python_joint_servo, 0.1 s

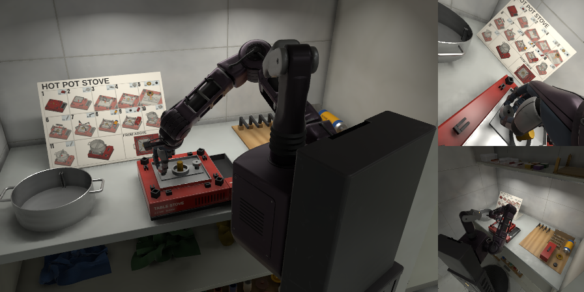R joints 127 7 -122 112 79 -66 115, 471 38 89, 0 0 -100, 98 -18 0, 15, tips 13 25 104, 22 54 105, 2 53 105, -8 34 49, -18 33 44. Torso joints 538. Base. Camera -339 466 643, 69 -55 -47, -62 -79 1
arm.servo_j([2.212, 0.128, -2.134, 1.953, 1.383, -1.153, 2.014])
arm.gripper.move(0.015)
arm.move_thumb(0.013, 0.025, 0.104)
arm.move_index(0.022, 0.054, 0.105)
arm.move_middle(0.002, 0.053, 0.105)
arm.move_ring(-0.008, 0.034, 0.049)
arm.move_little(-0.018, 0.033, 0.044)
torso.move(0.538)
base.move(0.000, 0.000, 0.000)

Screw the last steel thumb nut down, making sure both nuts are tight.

arm.servo_j([2.223, 0.005, -2.152, 1.826, 1.581, -1.295, 2.241])
arm.gripper.move(0.001)
arm.move_thumb(0.014, 0.047, 0.096)
arm.move_index(0.018, 0.042, 0.101)
arm.move_middle(0.004, 0.044, 0.101)
arm.move_ring(-0.008, 0.035, 0.048)
arm.move_little(-0.017, 0.034, 0.043)
